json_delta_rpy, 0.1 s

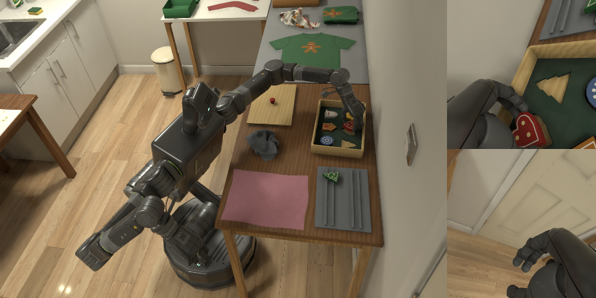R 388 -389 189, 0 0 -100, 100 8 0, 25, tips 15 26 125, 24 67 126, 6 67 125, -10 40 66, -21 39 59. L 553 513 50, 0 1 -100, -91 41 0, 47, tips 15 -14 124, 24 -76 126, 6 -76 125, -10 -43 56, -22 -42 51. Base. Camera 889 -725 1232, -47 52 -72, 82 55 -14

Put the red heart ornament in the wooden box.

{"left": {"position": {"x": 0.5, "y": -0.1, "z": -3.0}, "rotation": {"roll": 0.0, "pitch": 0.0, "yaw": 0.2}, "grip": 0.33}}
